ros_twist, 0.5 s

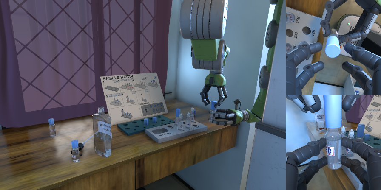R 296 -124 851, 34 94 0, 94 -34 0, 20, tips 18 -17 147, 18 19 147, -18 19 146, -18 -17 147. L 292 -103 930, 0 0 -100, -96 -28 0, 35, tips 18 25 147, 18 -26 147, -18 -24 146, -18 24 147. Base. Camera -347 646 1206, 85 -47 -25, -48 -88 1

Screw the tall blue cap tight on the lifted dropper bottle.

right_twist: {linear: {x: 0.000, y: 0.000, z: 0.000}, angular: {x: 0.00, y: 0.00, z: 0.00}}
right_gripper: {position: 0.005}
right_thumb: {thumb_x: 0.000, thumb_y: 0.000, thumb_z: 0.000}
right_index: {index_x: 0.000, index_y: 0.000, index_z: 0.000}
right_middle: {middle_x: 0.000, middle_y: 0.000, middle_z: 0.000}
right_ring: {ring_x: 0.000, ring_y: 0.000, ring_z: 0.000}
left_twist: {linear: {x: -0.019, y: -0.017, z: 0.000}, angular: {x: 0.00, y: 0.00, z: 1.56}}
left_gripper: {position: 0.034}
left_thumb: {thumb_x: 0.000, thumb_y: 0.000, thumb_z: 0.000}
left_index: {index_x: 0.000, index_y: 0.000, index_z: 0.000}
left_middle: {middle_x: 0.000, middle_y: -0.002, middle_z: 0.000}
left_ring: {ring_x: 0.000, ring_y: 0.000, ring_z: 0.000}
cmd_vel: {linear: {x: 0.000, y: 0.000}, angular: {z: 0.000}}
